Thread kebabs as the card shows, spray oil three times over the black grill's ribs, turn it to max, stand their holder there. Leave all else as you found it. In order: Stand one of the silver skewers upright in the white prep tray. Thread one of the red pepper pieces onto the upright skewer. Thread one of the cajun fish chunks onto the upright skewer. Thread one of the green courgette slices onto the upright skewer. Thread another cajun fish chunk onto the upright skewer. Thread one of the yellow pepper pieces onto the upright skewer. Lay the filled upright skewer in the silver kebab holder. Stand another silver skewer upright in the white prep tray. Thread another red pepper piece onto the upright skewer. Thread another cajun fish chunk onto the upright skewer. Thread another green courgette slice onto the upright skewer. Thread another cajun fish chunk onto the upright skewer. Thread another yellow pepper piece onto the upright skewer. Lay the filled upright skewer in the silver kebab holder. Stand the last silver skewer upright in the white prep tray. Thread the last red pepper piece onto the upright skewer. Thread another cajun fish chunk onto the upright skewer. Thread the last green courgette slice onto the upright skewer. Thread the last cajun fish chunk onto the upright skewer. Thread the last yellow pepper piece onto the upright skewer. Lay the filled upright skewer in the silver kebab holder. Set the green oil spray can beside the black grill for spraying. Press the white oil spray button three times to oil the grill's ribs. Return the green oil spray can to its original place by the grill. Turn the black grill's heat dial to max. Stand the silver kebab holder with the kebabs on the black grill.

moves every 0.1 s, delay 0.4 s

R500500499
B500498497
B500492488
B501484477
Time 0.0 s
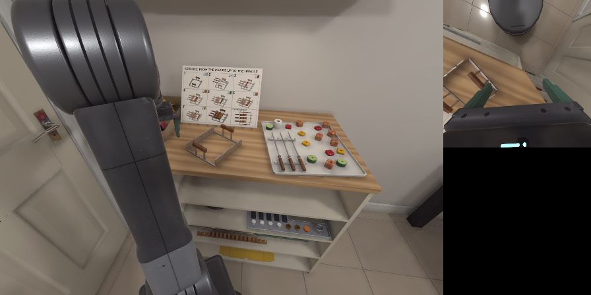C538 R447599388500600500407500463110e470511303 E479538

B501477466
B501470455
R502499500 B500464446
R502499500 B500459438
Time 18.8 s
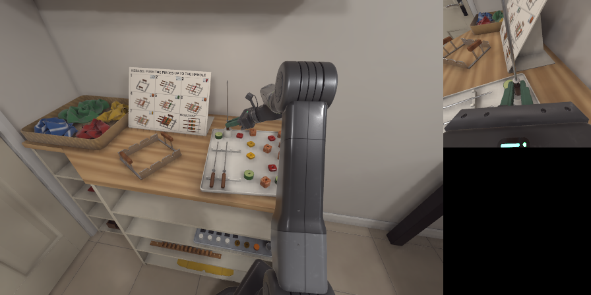C538 R507619441419550531536499593013e543536345 E540539

R499499498
hold
hold
hold
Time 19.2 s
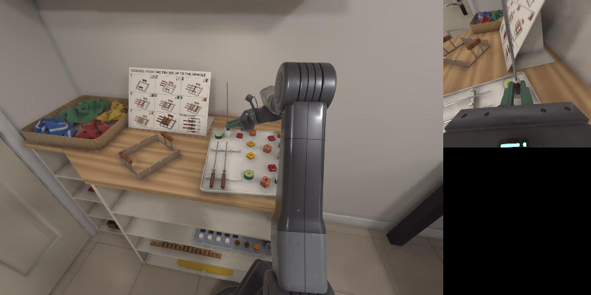C538 R507620441419550531536499593013e543537346 E540539

hold
hold
R498499498500499500517
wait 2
R498499498
hold
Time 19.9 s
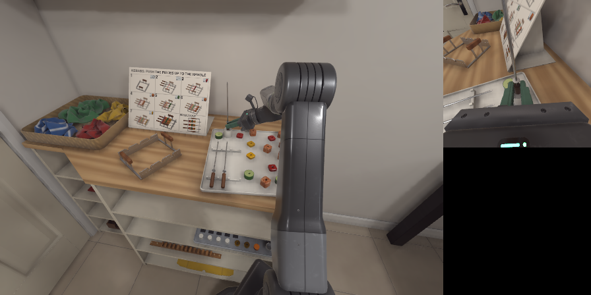C538 R507620441419550531536499593013e543537346 E540539

hold
R504498497500500500515
R513496494
R522495492499500498500
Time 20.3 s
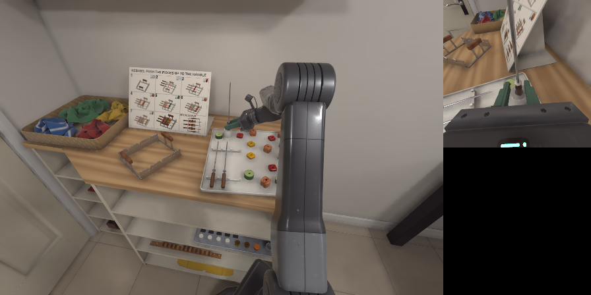C538 R507620441419550530535500594030e543537346 E540539

R529497491497499492500
R527500493495497487500
R520502498494497484500
R513504500494498484500
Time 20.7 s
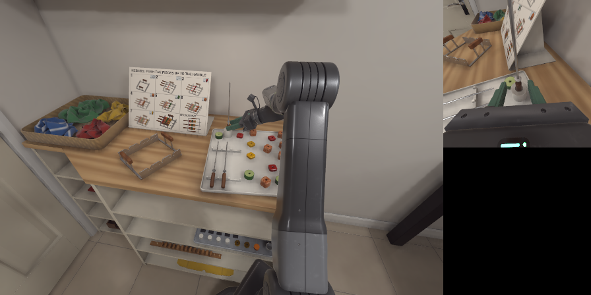C538 R511619440419551530535500594045e544536345 E540539

R507503501496498488500
R504501500498499493500
R503500499
hold
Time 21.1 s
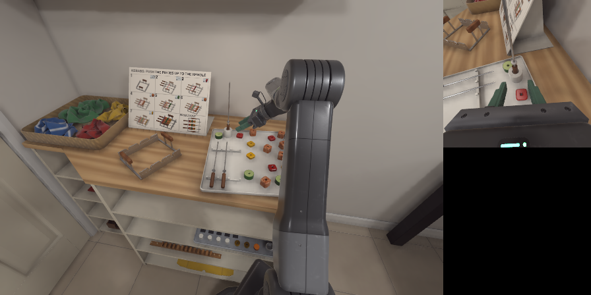C538 R521620438430568523532500595045e545535344 E540539

hold
hold
hold
R497507500500499500500
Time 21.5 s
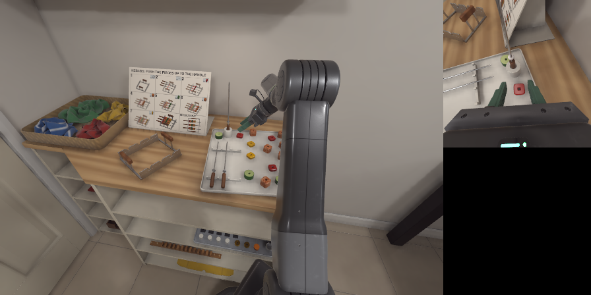C538 R523621439436574520531500595045e543535344 E540539

R495515501
R496520501
R498521499
R499517499
R500510499
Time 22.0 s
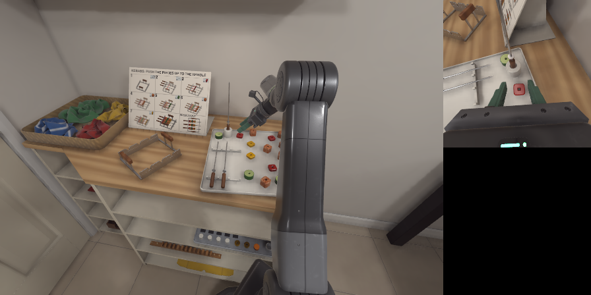C538 R522623439436574520530501595045e543536345 E540539

R500505498
hold
R500499499
R500498499500500500478
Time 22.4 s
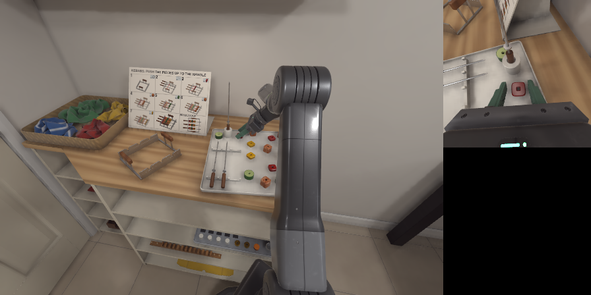C538 R521632439436574519530501595045e542539348 E540539

hold
hold
hold
hold
hold
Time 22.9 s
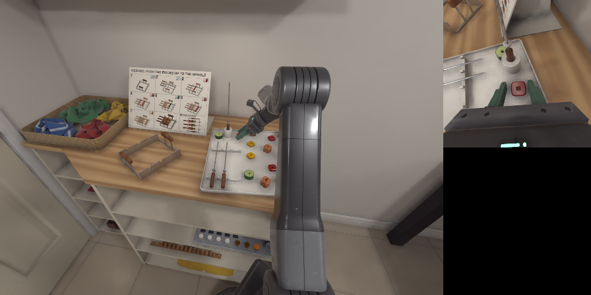C538 R521633439436574519530501595045e542540349 E540539

hold
R501499499500500500490
hold
hold
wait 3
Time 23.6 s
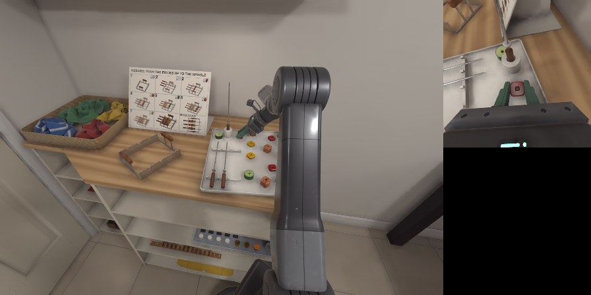C538 R521633439436574519530501595028e542540349 E540539

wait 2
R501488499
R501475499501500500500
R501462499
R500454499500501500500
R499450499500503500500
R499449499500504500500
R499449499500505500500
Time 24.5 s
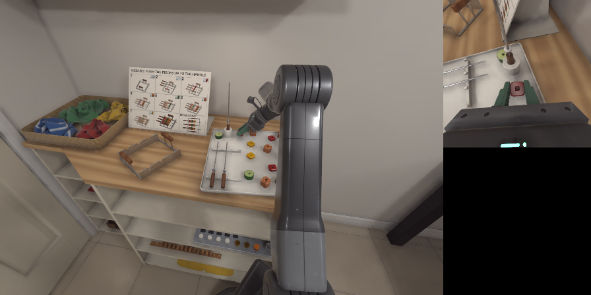C538 R521627439436574520530500595028e542538347 E540539

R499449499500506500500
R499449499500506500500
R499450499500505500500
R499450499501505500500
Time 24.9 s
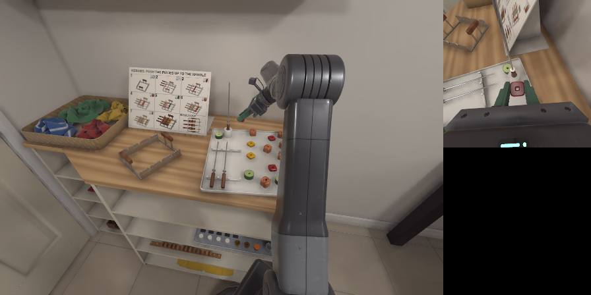C538 R521606440437574522534500594029e542531339 E540539

R499450499501506500500
R494451500500506501500
R487457501500505501500
R478477502500503500500
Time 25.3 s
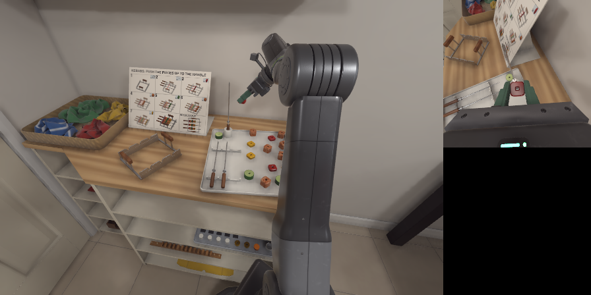C538 R521584440439575528542500591029e540526332 E540539

R471495502
R474504502
R483503500
R492501499
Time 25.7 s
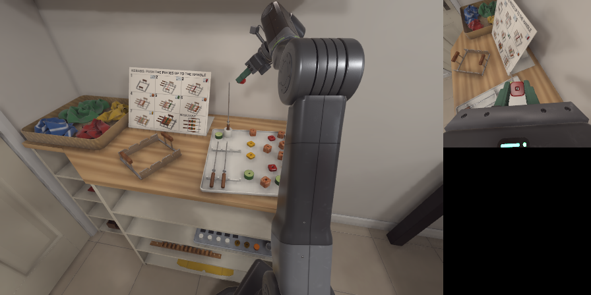C538 R518564440442574533549500587028e538523328 E540539

hold
hold
hold
R499499499
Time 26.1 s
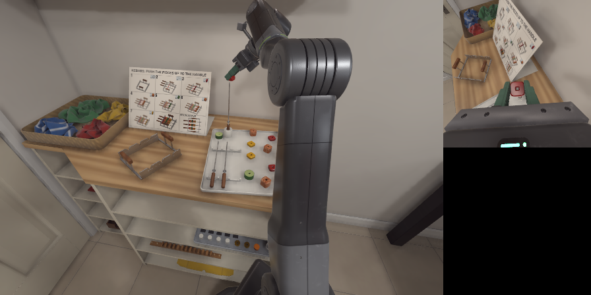C538 R507563442442574533550500586028e534523328 E540539

R498499499
R499501499
R500503498
R500506498
R500507499
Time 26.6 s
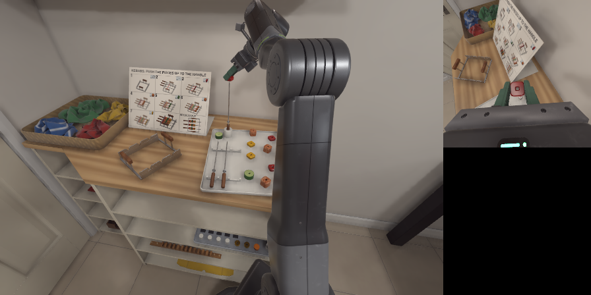C538 R506563442442574533550500586028e534523329 E540539

R500512499
R501519498
R501528498
R500536499
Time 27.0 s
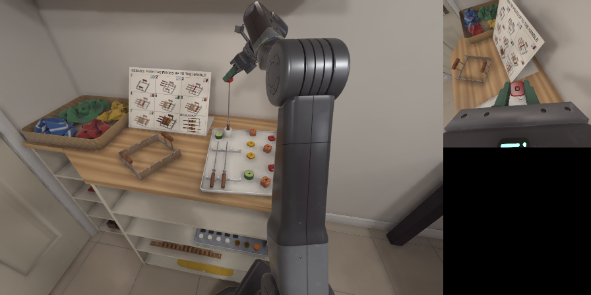C538 R506565442442574533550500587028e534523328 E540539

R500542499
R500544498
R501546498
R501545498
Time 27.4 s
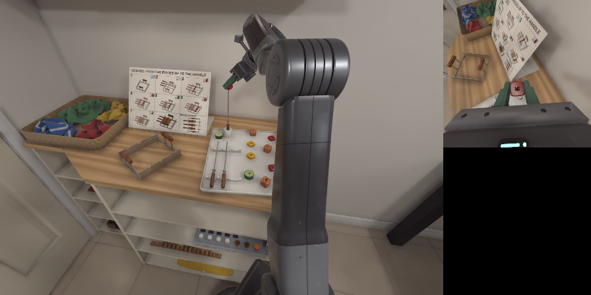C538 R506574442442574533550500587028e534524329 E540539

R500540499
R500534499
R500525498
R500516498500501500516
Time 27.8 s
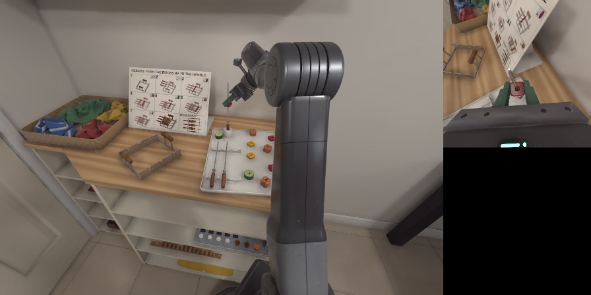C538 R506594442442574533550500587028e534526332 E540539

R500507498
hold
hold
hold
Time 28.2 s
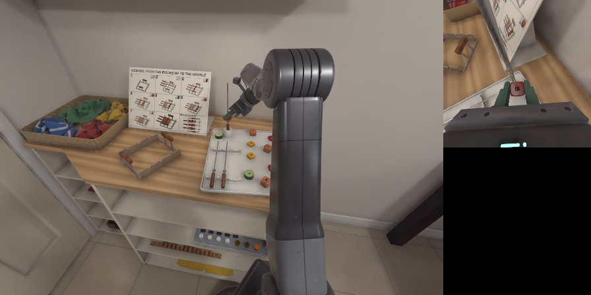C538 R506610442442574533550500587028e534529336 E540539

hold
hold
hold
hold
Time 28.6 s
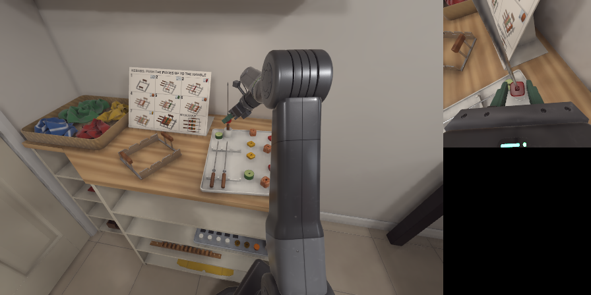C538 R506612442442574534551500586044e534529337 E540539

hold
hold
R508497494
R517496489
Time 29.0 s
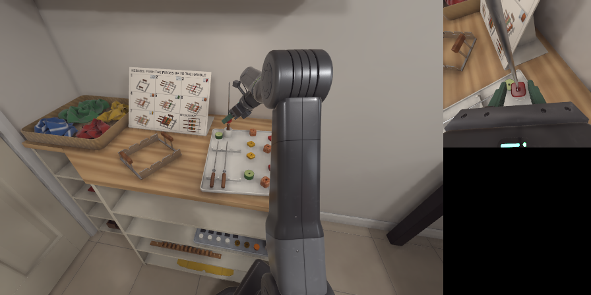C538 R506612442442574534551500586044e534529337 E540539

R528496482
R535499477500502500500
R539504473500504500500
R539509472500505500500
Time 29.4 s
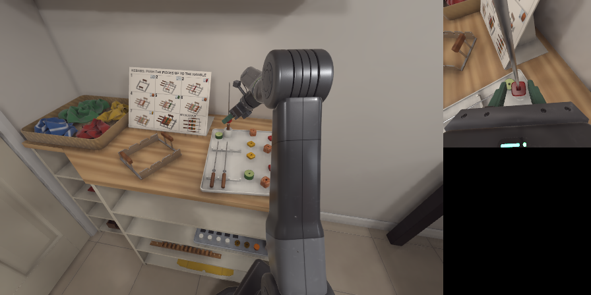C538 R507612441442574534551500586044e534528336 E540539

R539511471500505499500
R539511471500505499500
R538510472500505500500
R536510474500505500500
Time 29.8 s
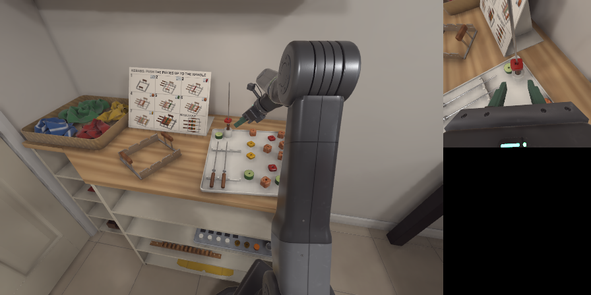C538 R522612432443574536553500584044e540524329 E540539

R530508478500505500500
R524506482500504500500
R517505487
R511503491500501499500
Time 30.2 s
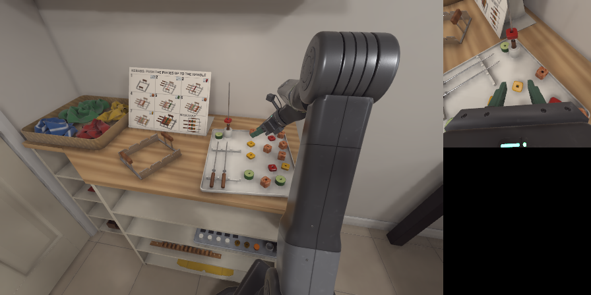C538 R539617420446574540560500580044e546520322 E540539

R505501495
hold
hold
hold
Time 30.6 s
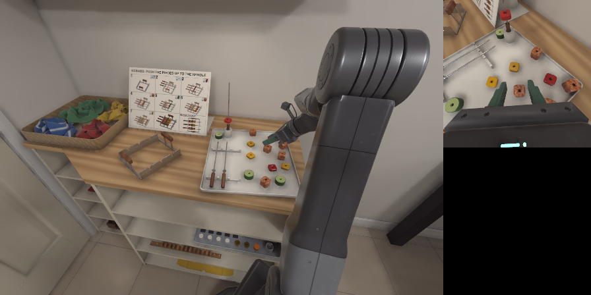C538 R550621412448574544564500576044e550519319 E540539

hold
R498506502500501500500
R496514504500502500500
R497520503500502500500
R498522502500502500500
R499517501
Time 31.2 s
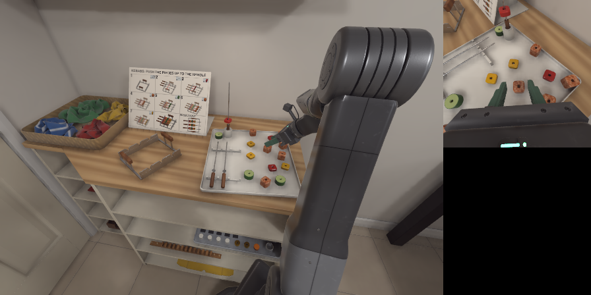C538 R551621411449574544565499576044e551519318 E540539

R500511499
R500505498
hold
R500499499
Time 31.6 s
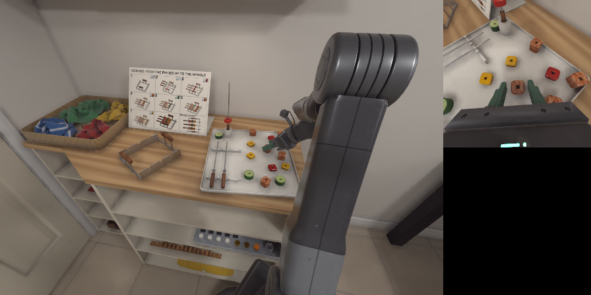C538 R550629413451574545567500574044e551521323 E540539

R500499499500500500477
hold
hold
hold
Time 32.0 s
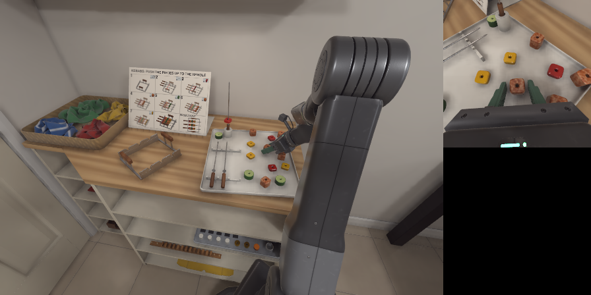C538 R550633413451574545567500574044e552523325 E540539

hold
hold
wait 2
R500487499500500500490
R500474499
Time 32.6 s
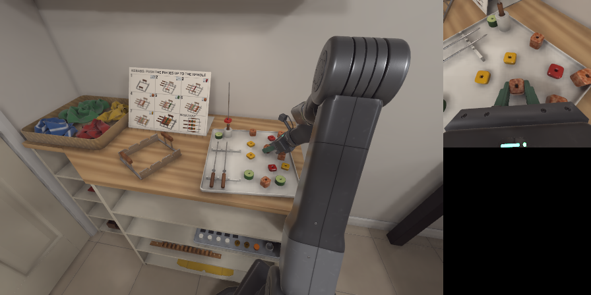C538 R550633413451574545567500574028e552523325 E540539

R498462499
R495454502500499501500
R489452506500497501500
R483454511500496500500
R478456514500496500500
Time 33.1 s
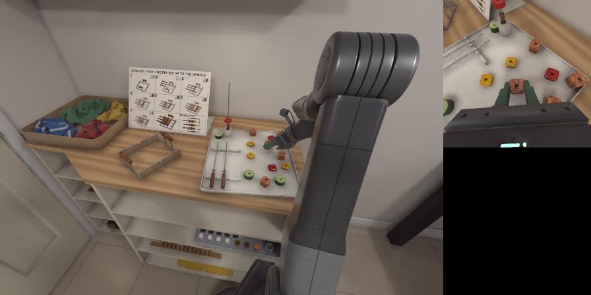C538 R550625413451575545567500574028e551521322 E540539

R476457515500496500500
R476458515501496500500
R476457515501496500500
R476457514501495501500
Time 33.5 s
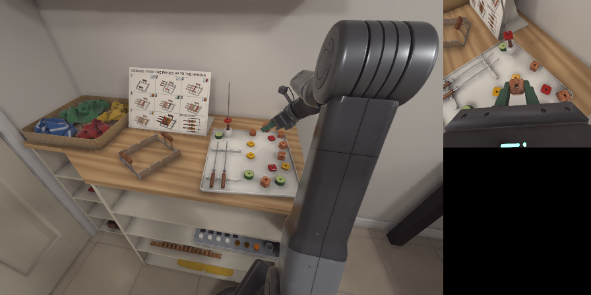C538 R544605417449575543564500577028e547517314 E540539

R476458514500495501500
R476458515500496500500
R475458516500496500500
R473462517501496501500
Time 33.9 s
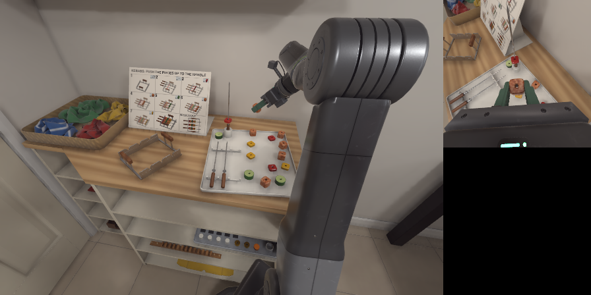C538 R533586424446575539559500581028e543516313 E540539

R471468518501496501500
R470484518
R471498518
R478504514
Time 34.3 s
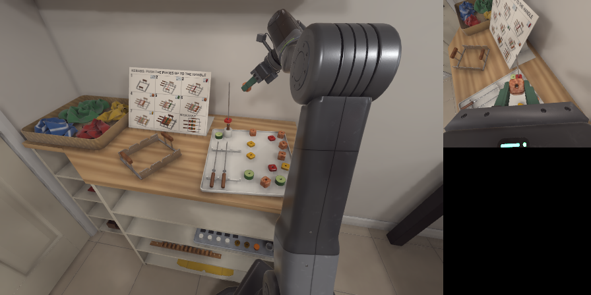C538 R523568431444575535554500584028e540518317 E540539

R486503508
R493501502
hold
hold
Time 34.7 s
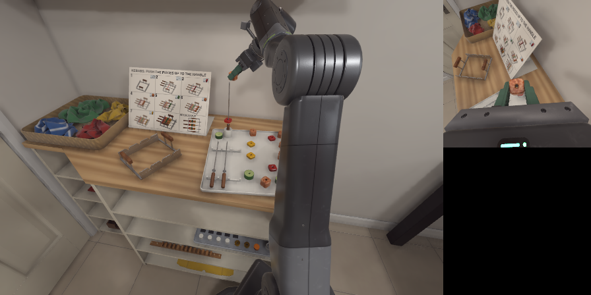C538 R510563440443575534551500586028e536522325 E540539

R501498499500499500500
hold
hold
R500502498
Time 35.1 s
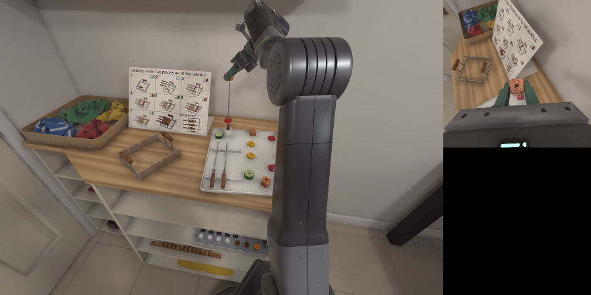C538 R507564441442574534551500586028e534523328 E540539

R499504498
R499505498
R500507498
R501514499
